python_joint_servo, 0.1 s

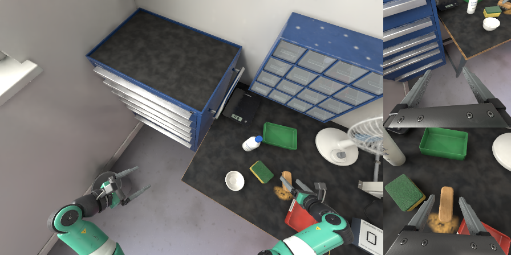R joints 62 0 99 -153 78 -52, 263 -466 800, 56 -11 -82, -19 -98 0, 62. L joints 38 -8 127 -134 110 -68, 273 206 898, 43 -51 -74, -76 -65 0, 80. Torso joints 300. Base. Head 0 69. Camera 256 0 1511, 36 0 -93, 0 -100 0
right.servo_j([1.089, 0.004, 1.735, -2.664, 1.358, -0.906])
right.gripper.move(0.062)
left.servo_j([0.664, -0.136, 2.222, -2.345, 1.924, -1.179])
left.gripper.move(0.080)
torso.move(0.300)
base.move(0.000, 0.000, 0.000)
head.move(-0.001, 1.200)

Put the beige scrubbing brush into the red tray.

right.servo_j([1.082, 0.004, 1.622, -2.653, 1.252, -0.955])
left.servo_j([0.663, -0.136, 2.221, -2.346, 1.922, -1.180])
